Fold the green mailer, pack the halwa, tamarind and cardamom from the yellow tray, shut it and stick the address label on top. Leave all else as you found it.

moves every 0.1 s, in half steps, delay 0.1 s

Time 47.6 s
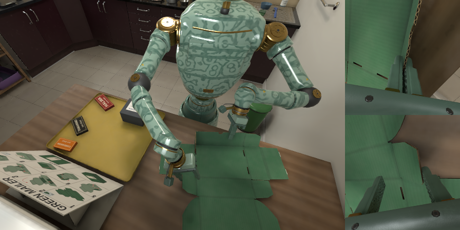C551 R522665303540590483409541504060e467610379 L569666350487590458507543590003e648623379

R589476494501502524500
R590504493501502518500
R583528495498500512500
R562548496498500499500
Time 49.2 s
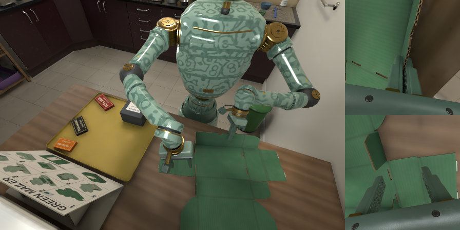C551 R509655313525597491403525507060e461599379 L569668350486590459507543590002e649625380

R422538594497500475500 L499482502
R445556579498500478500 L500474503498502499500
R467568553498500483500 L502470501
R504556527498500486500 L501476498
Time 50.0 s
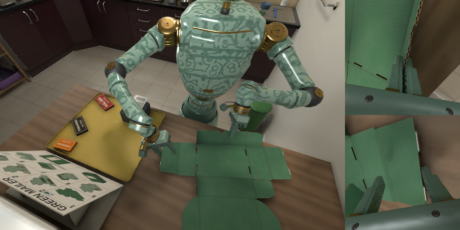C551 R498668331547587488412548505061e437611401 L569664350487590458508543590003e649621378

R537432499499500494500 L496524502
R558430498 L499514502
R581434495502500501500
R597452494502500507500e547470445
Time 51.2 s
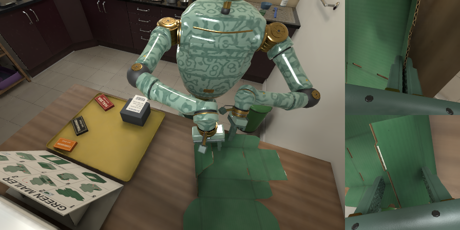C551 R540649328524597495403525507060e468597375 L569668350486590458507543590003e649625380

R448414514497480516500
R467448525488454521500
R480484538480428522500
R483510543475414521500 L499500502501500498500
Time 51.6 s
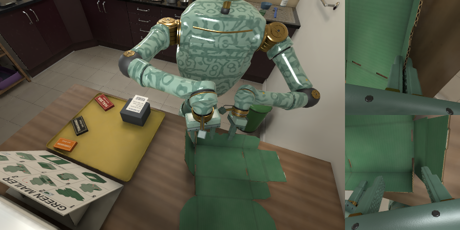C551 R531636332514599493402512484060e463586377 L569668350485590458508543590003e649624380

R488518544474412523500
R489520545474412523500
R492520545475412521500
R489520545474412520500
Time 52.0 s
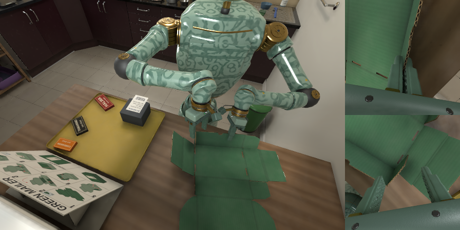C551 R528639341507598480432490428060e458589379 L569668351486590458508543590002e649625380

R490520541475418518500
R494512526484448513500
R498504512495480506500
hold
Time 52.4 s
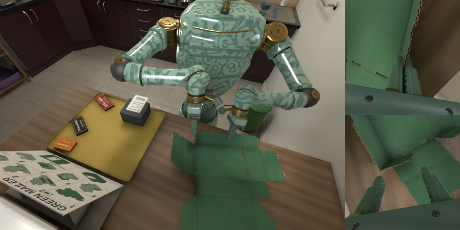C551 R527643348508595469474472408060e452596383 L569668351486590458508543590002e649624380

hold
R516508513492486504500 L502494504500500500540
R534520525484472510500 L504484508500498500540
R551534533484474507500 L510456523503488503540
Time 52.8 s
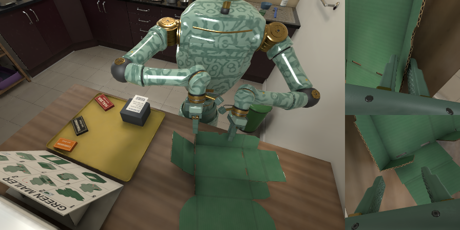C551 R528643348508594467478470407060e452596383 L569668351486590458508543590017e649624380

R559540532486482499500 L520432536508474506517
R558534524490488490500e527552496 L536442532514450514500
R554520513493488479500 L551470520521426522500
R552514506496488476500 L560488512526414526500
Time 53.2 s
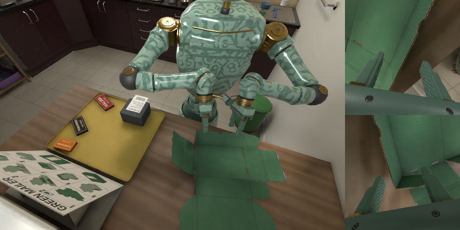C551 R540651355515590459492460409060e459604381 L574657357489592461481536591060e651618378

R552512503496488476500 L559492509526410526500
R550510502494488475500 L561494510526410526500
R550510502496486473500 L561494510526412526500
R549512503496486473500 L561494510527412527500
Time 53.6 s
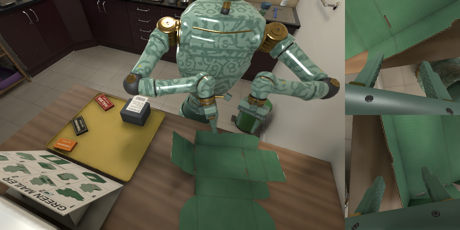C551 R551654355533585458493458409060e460614383 L587655359493596473424513564060e660612381

R547516502496488476500 L562498509526416526500e557486551
R538526494497490482500 L567514505523432519500e555492557
R525538484497494488500 L572530504524454512500
R510546478499496492500 L571542498522478505500
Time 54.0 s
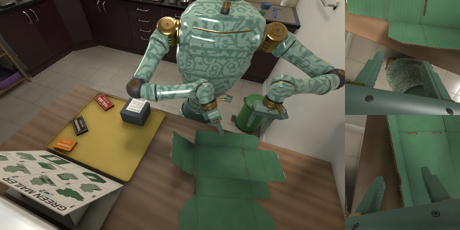C551 R560659354548578460494457410060e461622387 L600657360489598486401492515060e672608391

R500548477 L564544497518494499500
R497532485 L540530498511500499500
hold
L502500501
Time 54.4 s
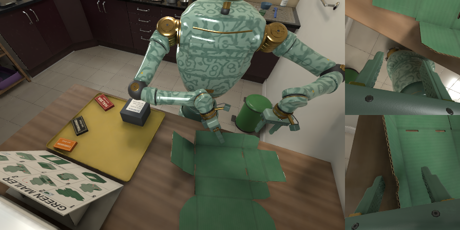C551 R560667350551576460494457410060e461627389 L611664359489599497401489508060e679608399

hold
R500498500500502500460 L500500500
R500498500500500500460 L501508498
R500498500500500500460 L501516496
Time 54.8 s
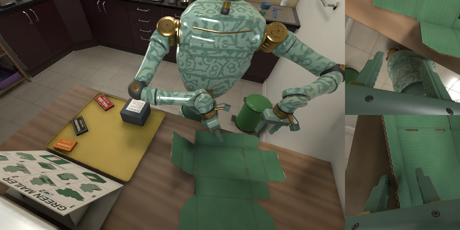C551 R560667350551576460493457410027e461627389 L611664359489599496401489508060e679608399

R500500500503500500480 L499522494500500503500
R500502500507500501500 L498522493
R499502492524500499500 L499518489500500503500
R498500486542500498500 L498514483
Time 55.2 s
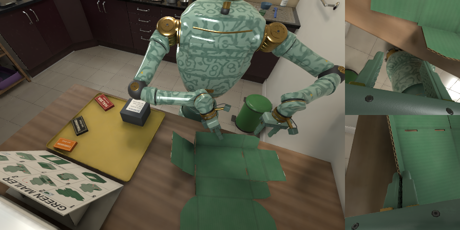C551 R560666350551578463494460408003e461626389 L611669358488599497401488508060e678610400

R497500482552502499500 L499514479500500503500
R498502480551502497500 L498514473
R498504486538502497500 L495510452499500504500
R499504492521502499500 L489508430499500507500
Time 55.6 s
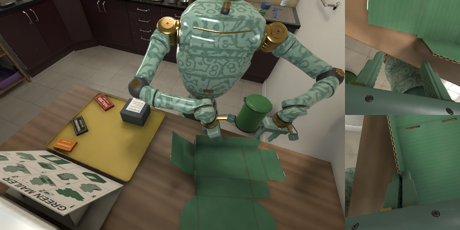C551 R560665346553584492493494400003e464619383 L611672353486599497401486508060e676612398

R500504497510502500500 L477506417501500508500
L460502419501500508500
L436500436502502507500
L421498457505502504500
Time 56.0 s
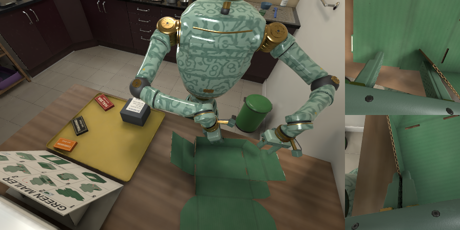C551 R560665346554584496493500400003e466618382 L604673337480598499402481508060e668615390

L413498487506500499500
L414496511504500495500
L430494533502500491500
L449494541499500489500
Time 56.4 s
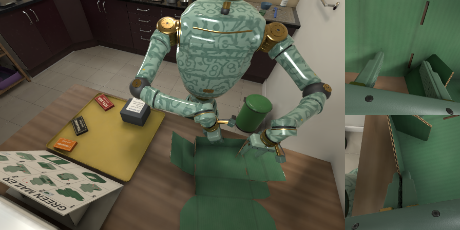C551 R560665346553584496493500400003e466618382 L587673335482598503402482508060e655617380

L472498532
L495498509
L533496472
R499504502497500500500 L562494442500500503500
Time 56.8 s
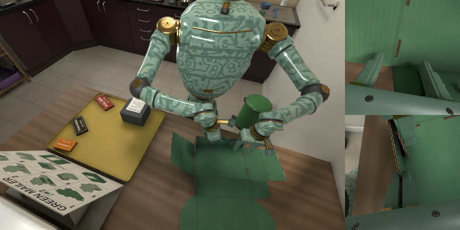C551 R560665346553584496493500400003e466618382 L583672339486599502401486508060e652617377

R499506504489500501500 L567494420499500507500
R500506510478500502500 L557494407497500510500
R500508513468500502500 L540492399493500518500
R501508518462500503500 L525488395489498527500
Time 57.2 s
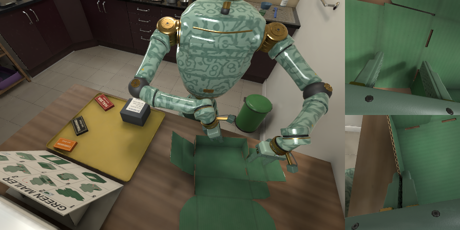C551 R560665347553584485492488401003e464619383 L596671322481598501402481508060e653615377

R502510520456498503500 L512484392484498533500
R502510520459498503500 L506482397481498536500
R502506514475498503500 L501488434486498524500
R502504507492498501500 L500496474
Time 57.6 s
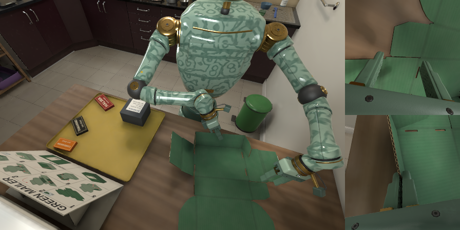C551 R560666350551576460492458410003e461625388 L598668301458591492409459510060e646616374

hold
hold
R502482501 L497508500
R502462501 L494516498
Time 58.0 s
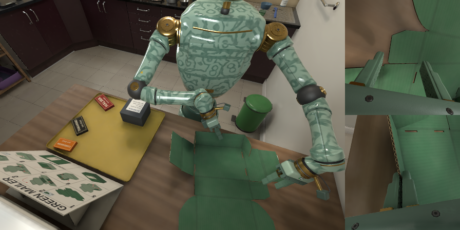C551 R560666350551576459493457410003e461626389 L598668300457590490410458510060e645616373

R500448500 L491520498
R500452503 L488518498499498502500
R500468503 L473510502499498504500
R502492501 L459500503499500507500
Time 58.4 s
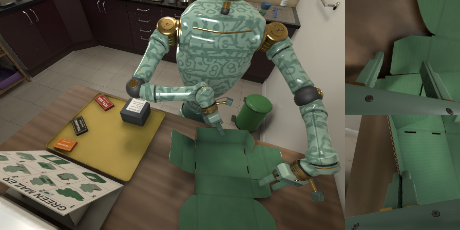C551 R560657350551576460493457410003e461621386 L596673299457590490410458510060e643618373

R500524500 L462488506
R500548500 L473476504
R503550500 L465460505499500489500
R503540503 L448448504498498478500
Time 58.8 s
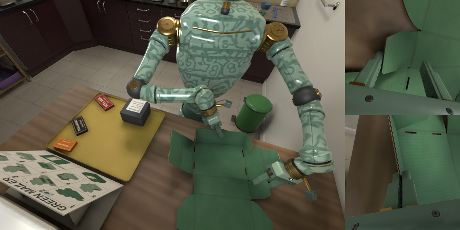C551 R560663350550576459492457410003e461623387 L589670300455589490411456510060e641618373

R500520503 L425456507497498475500
L410476507498498478500
L408506506498500483500
L415528506499500489500
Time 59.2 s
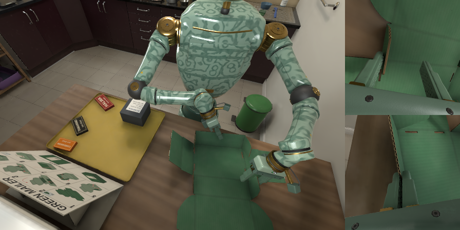C551 R560666350551576459492456410003e461626389 L574663301471595487404472509060e633613368

L439548505502500501500
L463554504501500511500
L486538502500500510500
L503506500
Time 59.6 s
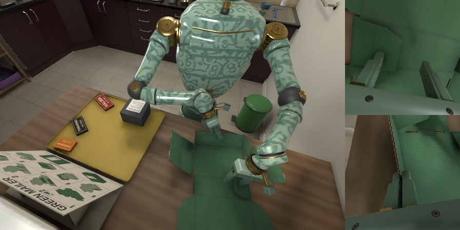C551 R560666350551576459492456410003e461626389 L562672302470595488405471509060e621616367

L528454497498500490500
L558414498498498480500
L586408502501500483500
L610430506506500489500
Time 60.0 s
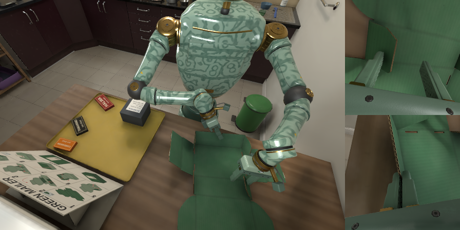C551 R560666350551576459493456410003e461626389 L570661301477596486403478509060e625612366

L626466516511500499500
L631492525515502504500
R502500501 L630512540515504510500
R502496501 L622518552510502516500
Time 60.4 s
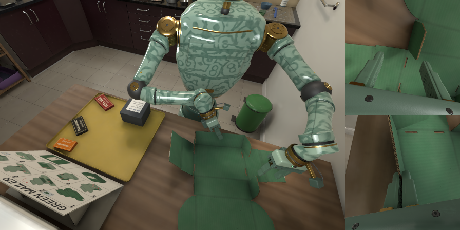C551 R560666350551576459493456410003e461626389 L595656305477597494403478509060e642608369

R502490501 L609530569505502522500
R500484503 L593540579500500526500
R499476502 L567556569500500523500
R500470500 L541566548499500517500
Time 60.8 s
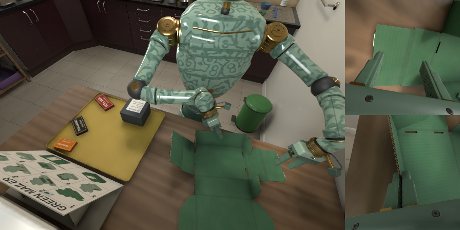C551 R560664351551576460493457410003e461625388 L616663319463593496407463508060e664613384

R498474499 L500554526499500514500
L471528510499500514500
R499512502 L465490505499500514500
R502534501 L475462503498500512500
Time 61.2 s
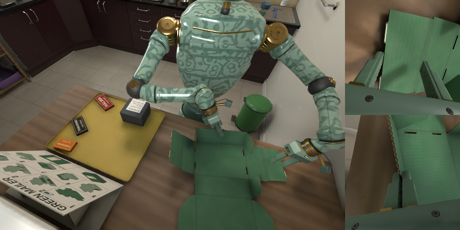C551 R560660350550577460493457410003e461622387 L615672323453588495412454509061e669619393

R506534502 L472440506
R506524502 L462432506501502506500
L441430506500502503500
L420434507501500498500
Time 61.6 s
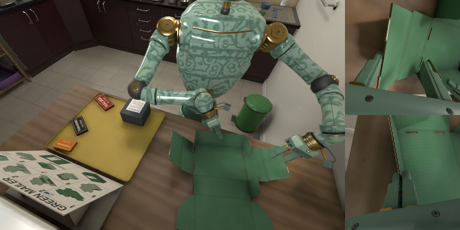C551 R560666350551575459492457410003e461626389 L609660324449586495414450509060e670616392

R499504502 L401450508502500494500
L391470508502500491500
L387490507501500486500
L390504506502502478500
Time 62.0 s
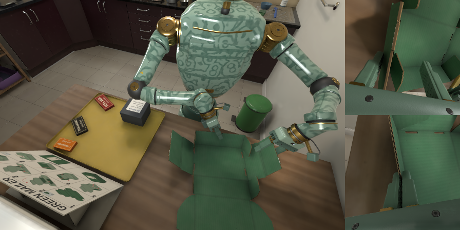C551 R560666350551575459492456410003e461626389 L589651325454589496411455508060e663613383

L400518507504502473500
L421518506504500473500
L483480502503500477500
L544434497501502483500
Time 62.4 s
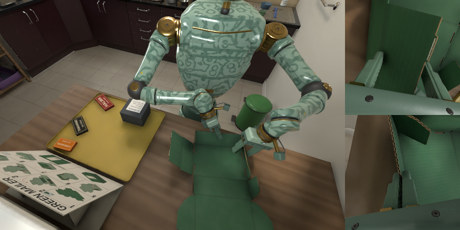C551 R560666350551575459492456410003e461626389 L571654327472596499404472508060e645611371

L567408487497512485500
L557414477493528484500
L540452453484556482500
L531494433477582481500
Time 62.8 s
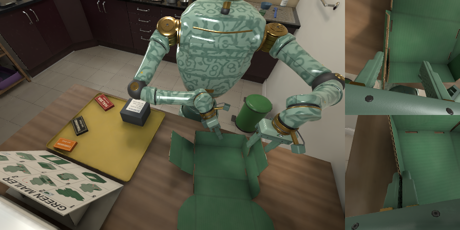C551 R560666350551575459492456410003e461626389 L582637322484599497404485523060e646598369

L523520426475596483500
L517528431477598484500
L507530437483600486500
L499534443486600486500
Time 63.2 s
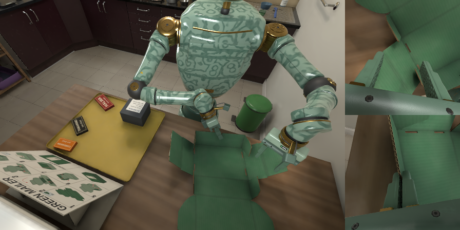C551 R560666350551575459493456410003e461626389 L586641308490599491439502579060e639602367

L493536448490600484500
L492534455493594484500
L494520472495562491500
hold
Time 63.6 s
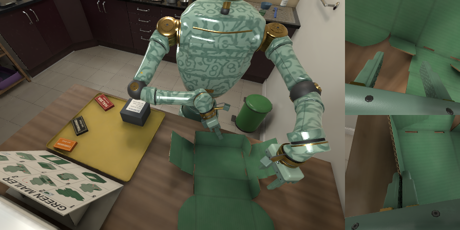C551 R560666350551576459493456410003e461626389 L584648298493599492503509600060e626604364

hold
L503500500
R500502500506498502500 L501506498500500500528
R499502494522498502500 L501526496503500500500
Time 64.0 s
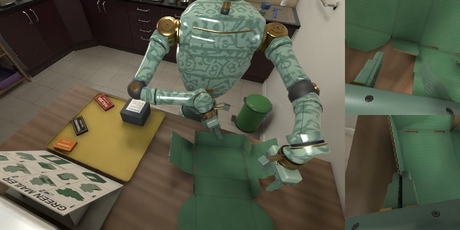C551 R560666350551576459493456410003e461626389 L584648298493599491508510599060e625605364

R500500487540500501500 L499548492506500499500
R498500483547500499500 L499566492
R498502483544500499500 L499572494503500500500
R498504486538500500500 L501578498
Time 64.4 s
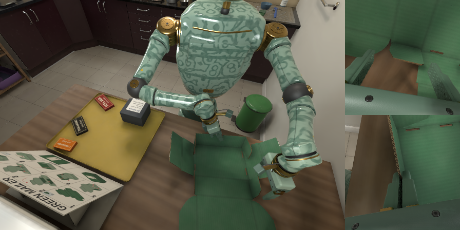C551 R560665348553583481493482402003e462620385 L584659296494600494508507599088e620607364

R499506489533502501500 L500576500
R498506493520502501500 L501550508
R500508497 L502514520
L504482527500500500500
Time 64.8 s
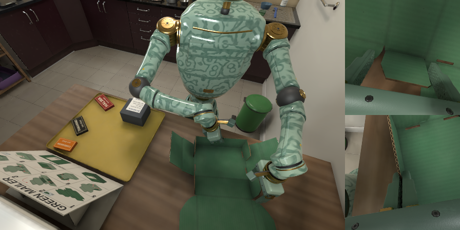C551 R560665346554584497493501400003e466617382 L584672297494600494508506599088e618613366

L503468528503500500500
R499508502502500501500 L502462527
L501462531506500499500
L504466537
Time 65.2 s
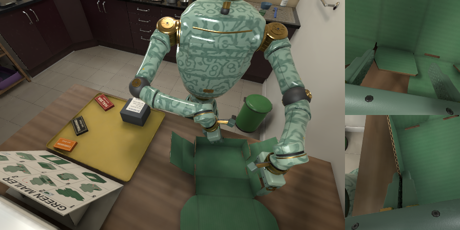C551 R560665346554584497494501400003e466617382 L584665303494600495508506600089e625614367

L503470538506500499500
R500508497 L501480544
L500486548508500499500
L500494551510500500500
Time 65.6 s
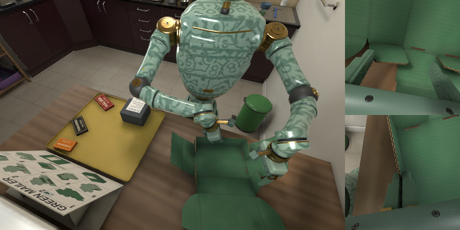C551 R560665346554584498494501400003e466617382 L585658310494600496507505600089e632613368

L498500550510500500500
L498506534
L499510517
hold
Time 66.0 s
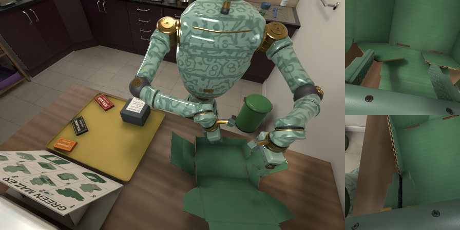C551 R560665346554584498494501400003e466617382 L584656317494600497507503600089e638613369

hold
L502510517511498499475
L503510531514494498500
L503516538516494500500
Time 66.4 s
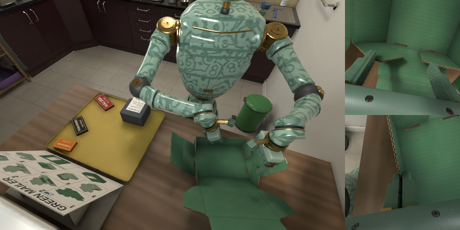C551 R560665346554584498494501400003e466617382 L584656319495600500506501600068e638613369

L501518537
L500522536510500500500
L499526533510500500500
L499526530510500500500
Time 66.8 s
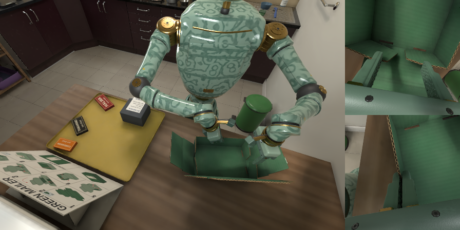C551 R560665346554584498494501400003e466617382 L585658327495600504504496600063e642613371

L498526524510502500500
L500522513
hold
hold
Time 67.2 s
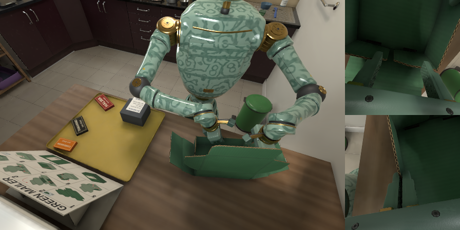C551 R560665346554584497493500400003e466617382 L585660331494600508505493600063e643615372

R498502499502502501540
R498490499502502501540
R495444496500502503540 L501510498
R485402493501506506521
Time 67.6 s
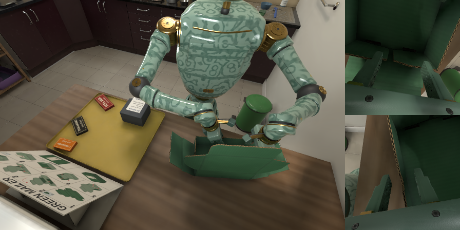C551 R560663346554584497493501400043e466617382 L585660331494599508505492600063e643615372

R446410485502518522500
R402442475506530538500
R375464467505536545500
R371470466506540543500
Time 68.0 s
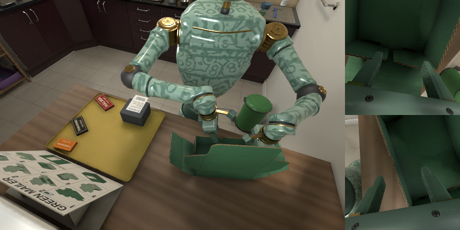C551 R546647342537593492478500402059e461601379 L585660331494599509505492600063e643615372

R371472469509548530500
R370474470510558513500
R369478475511568493500
R374482478510576478500
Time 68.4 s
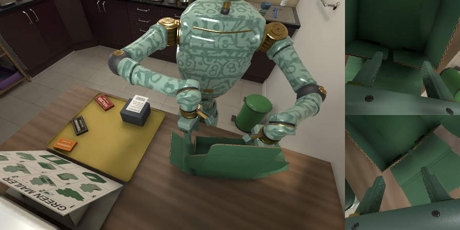C551 R519641336518598488444500417059e452589383 L585660331494599509505492600063e643615372

R383498483518582465500
R390518486525586459500
R403542489532586454500
R422562491533580455500
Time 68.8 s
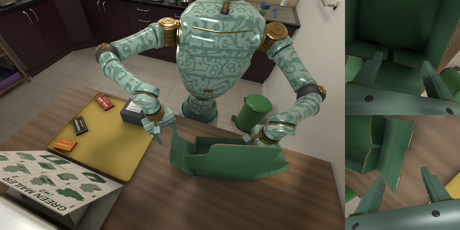C551 R495642333535593487411529464059e435590398 L585660331494599509505492600063e643615372

R459590493526556462500
R499602494513528472500
R544562497505508471500
R574504498501500470500
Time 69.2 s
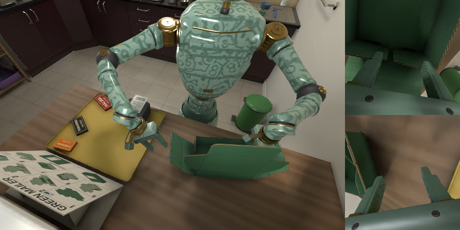C551 R488658332552584486415553501059e430600405 L585660331495599509505492600063e643615372

R586466495498498480500e515502481
R583458495498500496500e518482471
R583464495499500504500e524478463
R581476495498500509500
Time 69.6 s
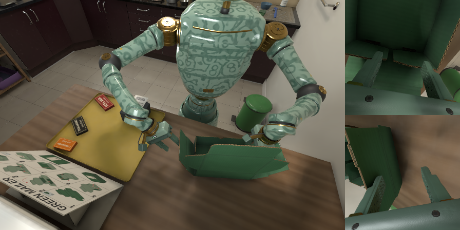C551 R506654331563577485423563502059e433602402 L585660331495599509505492600063e643615372

R575486496492502509500
R571494495490504510500
R567504497487506510500
R562516496485506516500
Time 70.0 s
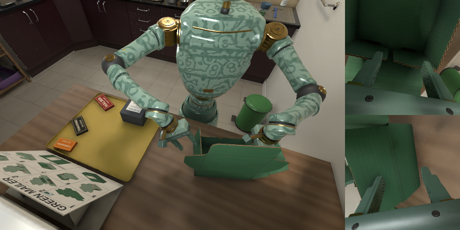C551 R521652330557580480419558500059e439599394 L585660331495599509505492600063e643615372

R552528496483508527500
R542536493482510539500
R526536487481510546500
R508536481483510550500
